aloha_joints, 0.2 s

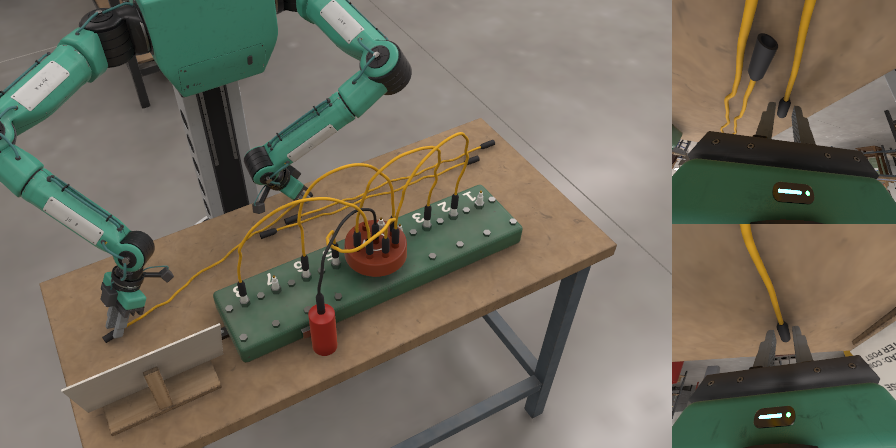R joints 90 54 -124 95 59 -73 -50, 591 -475 26, 13 -48 -87, 97 24 1, 25. L joints 86 9 -120 103 91 -90 24, 407 74 25, -16 50 -85, -95 -31 -1, 25. Torso joints 727. Base. Camera 1676 -382 1320, -63 27 -72, 44 89 -5
[1.494, 0.151, -2.098, 1.799, 1.584, -1.568, 0.416, 0.23, 1.570, 0.944, -2.162, 1.658, 1.024, -1.270, -0.865, 0.23, 0.727, 0.000, 0.000, 0.000]

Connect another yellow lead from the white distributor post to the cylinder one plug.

[1.491, 0.149, -2.120, 1.795, 1.576, -1.546, 0.415, 0.23, 1.555, 0.940, -2.163, 1.642, 1.016, -1.254, -0.864, 0.23, 0.727, 0.000, 0.000, 0.000]
